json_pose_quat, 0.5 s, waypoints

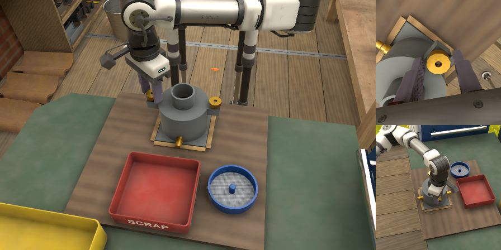R 653 -139 128, 0 0 -100, -70 -72 0, 38. Camera 1198 7 665, -64 -7 -77, -7 100 -3
{"arm": {"position": [0.653, -0.139, 0.128], "rotation": [0.000, -0.927, 0.375, -0.001], "gripper": 0.038}}

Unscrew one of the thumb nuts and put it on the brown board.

{"arm": {"position": [0.653, -0.139, 0.127], "rotation": [0.000, -0.599, 0.801, -0.001]}}
